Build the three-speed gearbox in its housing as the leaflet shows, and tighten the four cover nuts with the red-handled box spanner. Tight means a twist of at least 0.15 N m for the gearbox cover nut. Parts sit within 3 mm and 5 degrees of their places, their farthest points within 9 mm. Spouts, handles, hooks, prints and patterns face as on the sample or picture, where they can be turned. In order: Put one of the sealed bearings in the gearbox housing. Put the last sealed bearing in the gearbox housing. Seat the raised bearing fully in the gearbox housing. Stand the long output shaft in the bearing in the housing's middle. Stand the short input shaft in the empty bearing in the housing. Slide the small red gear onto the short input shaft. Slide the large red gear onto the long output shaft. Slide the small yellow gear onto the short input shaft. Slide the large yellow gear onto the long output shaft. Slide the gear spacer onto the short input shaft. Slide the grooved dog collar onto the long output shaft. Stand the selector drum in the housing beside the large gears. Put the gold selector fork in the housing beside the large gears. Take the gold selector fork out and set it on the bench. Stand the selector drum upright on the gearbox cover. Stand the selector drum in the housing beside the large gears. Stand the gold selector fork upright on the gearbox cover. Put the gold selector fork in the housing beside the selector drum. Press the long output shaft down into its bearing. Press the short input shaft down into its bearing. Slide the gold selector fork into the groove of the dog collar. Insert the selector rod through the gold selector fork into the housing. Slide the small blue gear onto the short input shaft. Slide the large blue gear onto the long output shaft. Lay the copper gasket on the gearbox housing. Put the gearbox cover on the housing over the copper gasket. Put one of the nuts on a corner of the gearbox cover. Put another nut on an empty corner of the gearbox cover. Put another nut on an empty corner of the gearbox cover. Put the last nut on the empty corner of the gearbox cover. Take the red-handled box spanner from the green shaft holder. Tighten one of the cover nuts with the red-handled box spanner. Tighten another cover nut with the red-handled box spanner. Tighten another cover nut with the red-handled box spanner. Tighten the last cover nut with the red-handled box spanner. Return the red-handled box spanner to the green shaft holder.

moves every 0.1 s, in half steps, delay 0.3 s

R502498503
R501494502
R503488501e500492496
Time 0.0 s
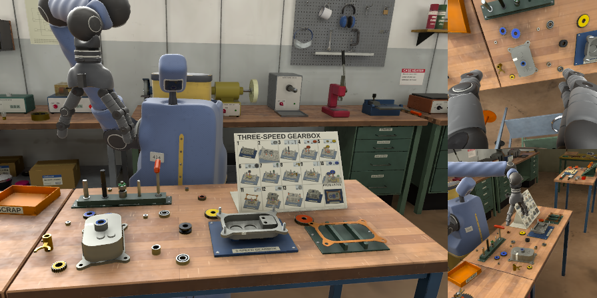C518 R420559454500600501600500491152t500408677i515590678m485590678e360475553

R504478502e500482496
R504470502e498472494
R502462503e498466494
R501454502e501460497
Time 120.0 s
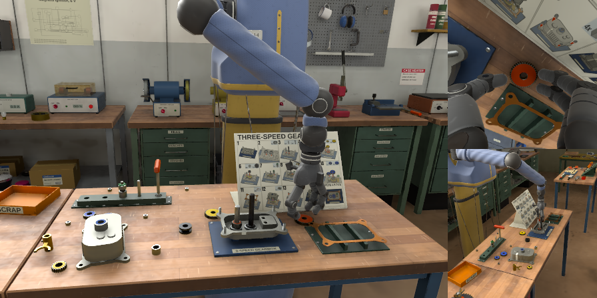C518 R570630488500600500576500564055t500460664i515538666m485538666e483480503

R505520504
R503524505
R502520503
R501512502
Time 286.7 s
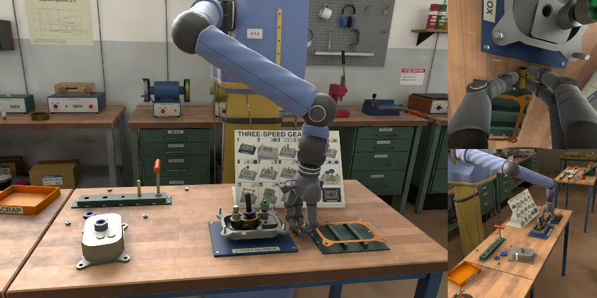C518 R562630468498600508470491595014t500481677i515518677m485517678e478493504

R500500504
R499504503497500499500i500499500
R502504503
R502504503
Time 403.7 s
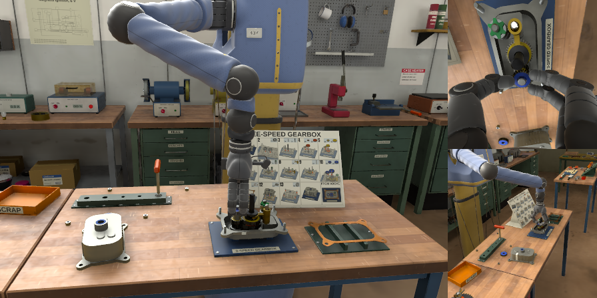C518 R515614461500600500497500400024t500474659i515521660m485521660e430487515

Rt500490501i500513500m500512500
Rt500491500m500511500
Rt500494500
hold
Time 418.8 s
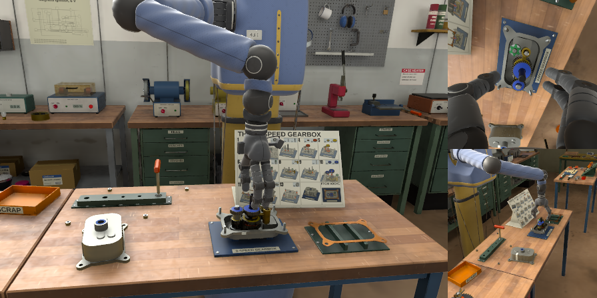C518 R526600463501600499531499405088t500444676i515555678m485555678e436477512

R633530502500510500500e621534477
R628532506498510501500e618540483
R630526502497510499500e624534489
R625538505499510498500e621540496
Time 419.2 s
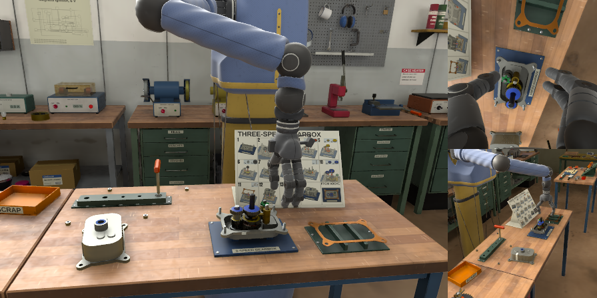C518 R549601463500600500526500403088t500444676i515555678m485555678e456479506

R627542501499510498500e630542502
R611554502498508501500
R585560502
R554554503497502499500
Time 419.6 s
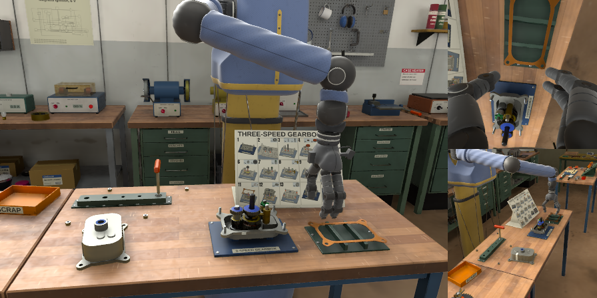C518 R577609463500600501518501402088t500444676i515555678m485555678e482486503

R523536502
R503516501
R497506502
hold
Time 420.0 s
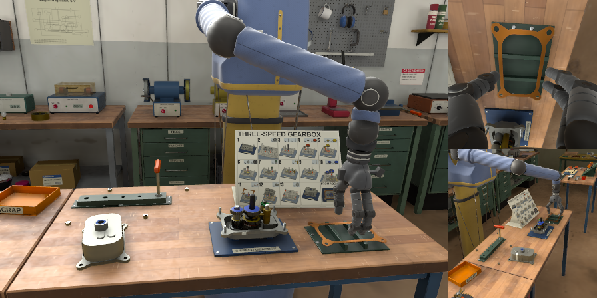C518 R596621463499600501514501401088t500444676i515555678m485555678e504496506

hold
hold
hold
hold
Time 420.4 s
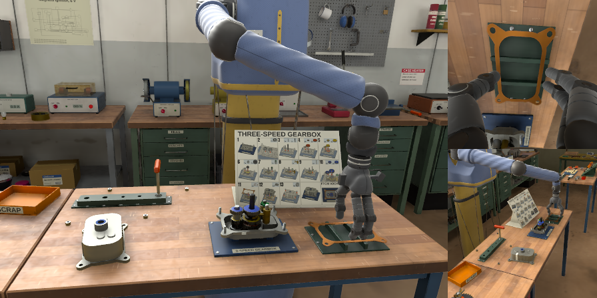C518 R596623463500600500514500401088t500444676i515555678m485555678e504498506

hold
hold
hold
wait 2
R500500504
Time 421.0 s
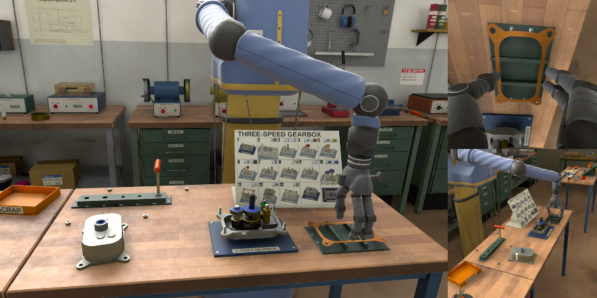C518 R596623463500600500514500401088t500444676i515555678m485555678e504498506

R499504506
R498508508
R498508508
R499508506
R501508502
R501508502
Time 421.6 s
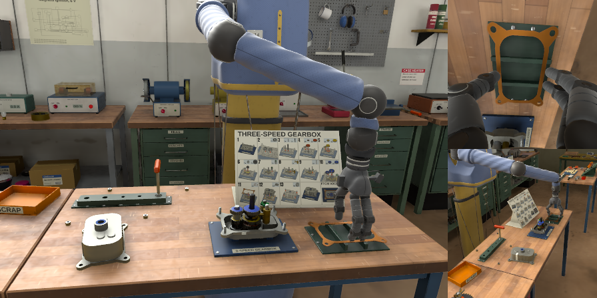C518 R596625464500600500514500401088t500444676i515555678m485555678e504499506

R502508503
hold
R501496502
hold
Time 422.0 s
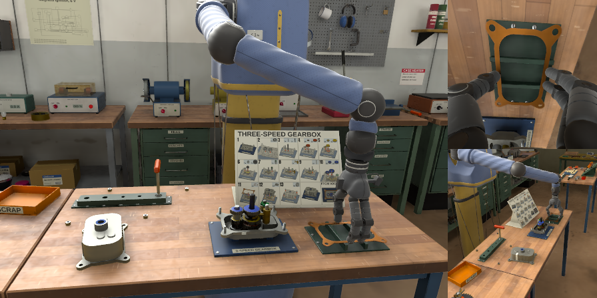C518 R595627464500600500514500401088t500444676i515555678m485555678e504500506

hold
hold
R502498503
hold
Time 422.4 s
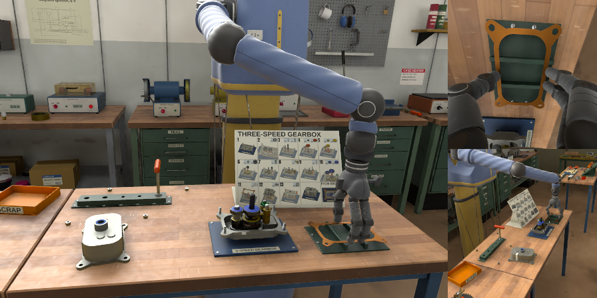C518 R595627464500600500514500401088t500444676i515555678m485555678e504500506

Rt500505500i500496500m500495500
Ri500495500
Rt500505500i500495500m500495500
R502500503t500505500i500495500m500495500
Rt500500501i500495500m500495499
Ri500495499m500495498
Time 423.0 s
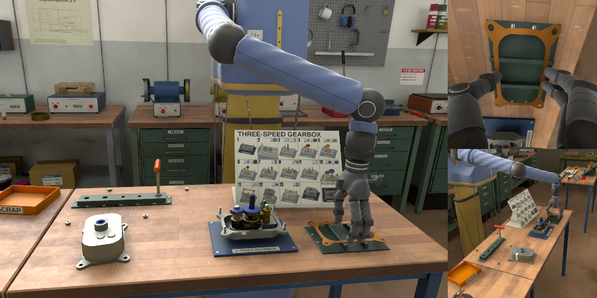C518 R596627464500600500514500401081t500448676i515552678m485551678e504500506

R501500502502500499500i500495498m500500501
Ri500495496m500501501
Ri500498500m500497500
Rt500505499i500495501m500495499
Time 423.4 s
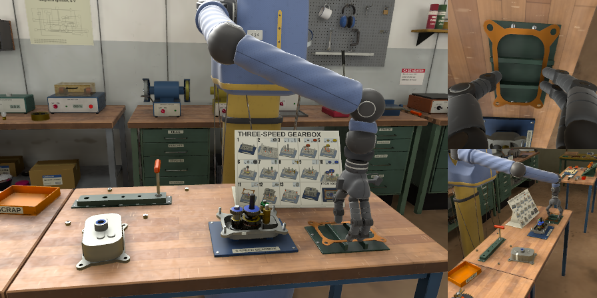C518 R596627464500600500514500401079t500447677i515548677m485548677e504500506

Rt500506499i500496502m500493499
Rt500507499i500495501
Rt500508499m500493499
Rt500509500i500495500m500492499
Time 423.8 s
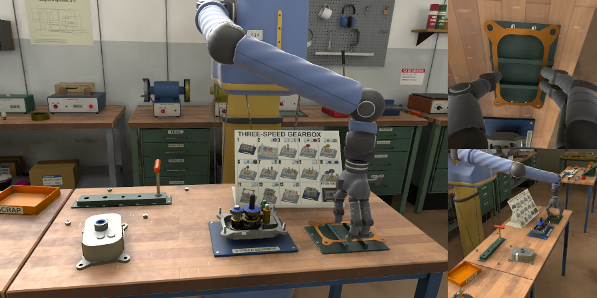C518 R596627464501600501514500401077t500446677i515545676m485547677e503500506

Rt500510500i500495500m500491499
R499498503t500511499i500494499m500490498
R499488503
R499472503
R492440503t500510499i500497499m500487497
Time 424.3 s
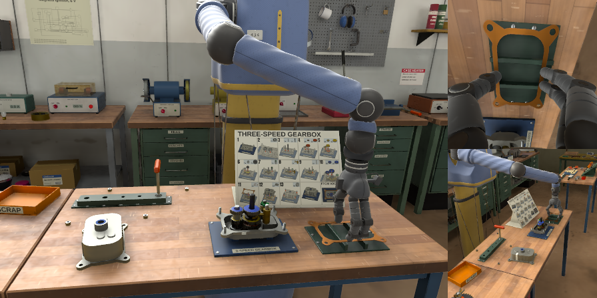C518 R596627464501600500514500401077t500446677i515544676m485547677e503500506

R475412502
R451398501e439442487
R427400502e423430488
R408412502e414412492
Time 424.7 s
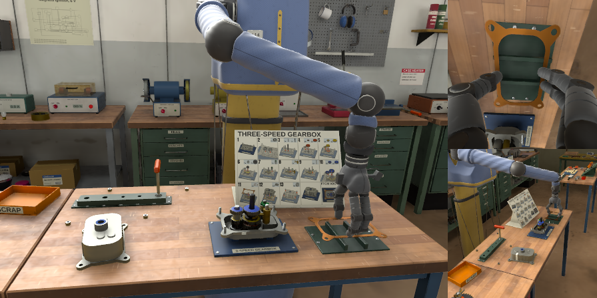C518 R595621464500600501514500401073t500448676i515538675m485549677e501497505

R396424501501500502500e410414496
R387440502e407416503
R380454502e399434510
R374466500e394460516
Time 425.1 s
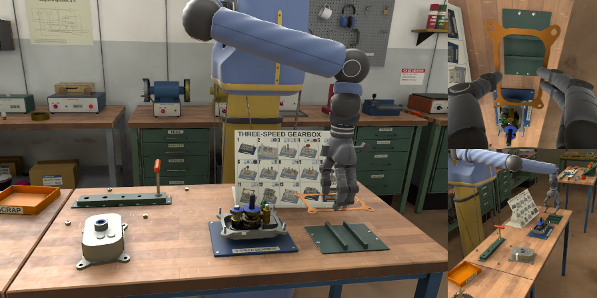C518 R580601464501600500514500401072t500448676i515537675m485549676e483481503

R372480502e390484521
R374492500501500502500e395490525
R378510503e403504527
R404536503e430524521
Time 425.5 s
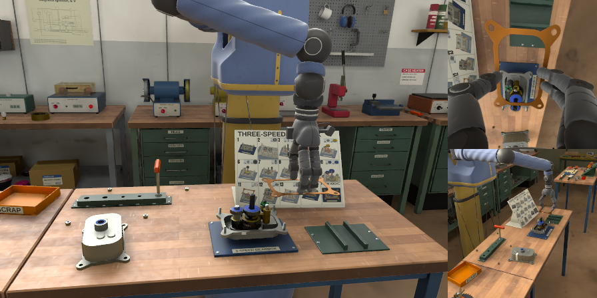C518 R554591464500600500514500401072t500448676i515537675m485549676e460467505

R439558501e464534511
R472580501e491556501
R496578500e505568497
R502560503
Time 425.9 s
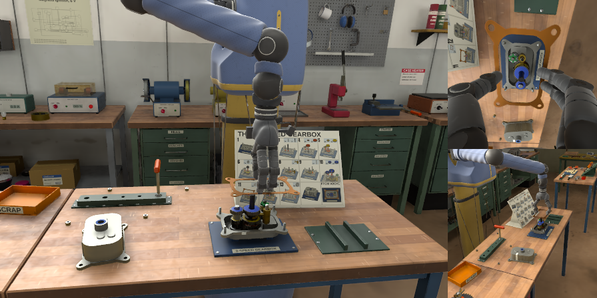C518 R529593464500600500514500401072t500448676i515537675m485549676e439467510

R502528503
hold
R500500504
hold
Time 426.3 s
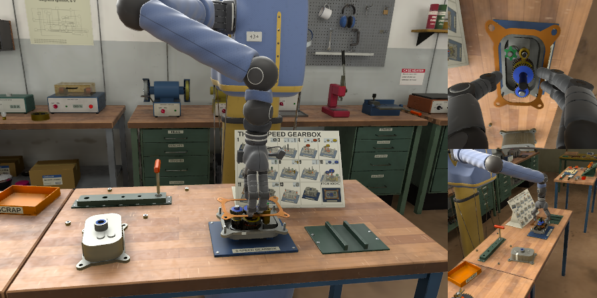C518 R525610464499600501514501401072t500448676i515537675m485549676e438478511

hold
hold
hold
hold
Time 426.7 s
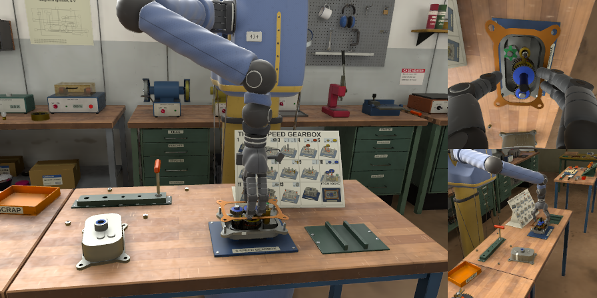C518 R525611464500600500514500401072t500448676i515537675m485549676e438479511

R501504502499500498500
R503512501
R501512502497500499500
R503510501
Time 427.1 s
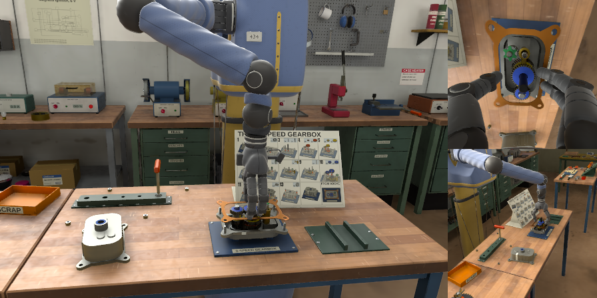C518 R525611464500600500514500401072t500448676i515537675m485549676e438479511

R502508503
R502506503
R501506502
R501510502
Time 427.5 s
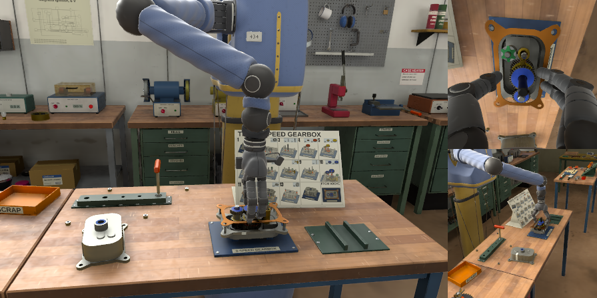C518 R525614463500600499514499401072t500448676i515537675m485549676e438481511

R502512503
R501512502
R501512502
R501510502
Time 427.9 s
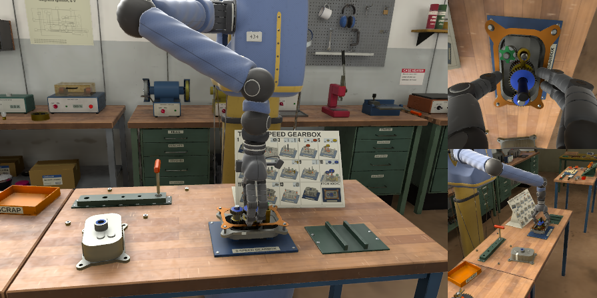C518 R525616463501600499514499401072t500448676i515537675m485549676e438483511

R502506503
R502502503
hold
hold
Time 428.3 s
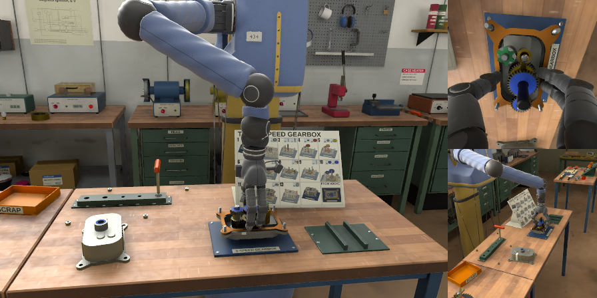C518 R525620463500600499514499401072t500448676i515537675m485549676e439485511

Rt500505500m500493499
Rt500499500m500499500
Rt500498500i500501503m500502502
Rt500497500i500503503m500503501
Rt500495500i500504503m500505501
Rt500491500i500512501m500509500
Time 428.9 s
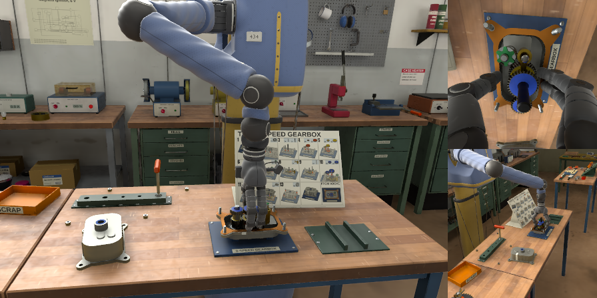C518 R525620463501600499514499401072t500448676i515537675m485550676e439485511

Rt500482500i500527501m500515500
Rt500481499i500531499
R502498499500500500500t500491500i500535498m500507500
R502500496t500501500i500538497
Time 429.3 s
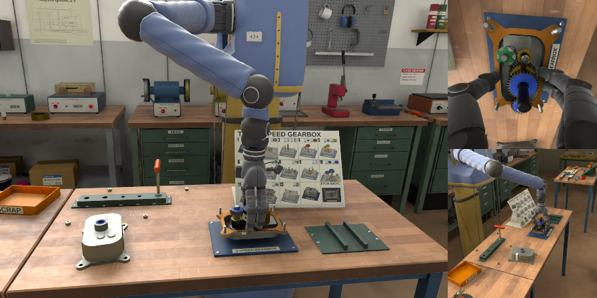C518 R525620463501600499514499401082t500443676i515541678m485554678e439485511

Rt500505500i500511498
R504498502500500500500t500504500i500494501
Ri500488502
hold
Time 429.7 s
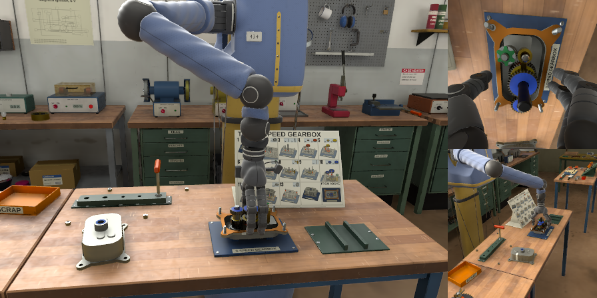C518 R525620463501600499514499401119t500429676i515574677m485566678e439485511

R502488503
R501476502i500498500e502486499
R501454502e497472499
R501424502e488458500
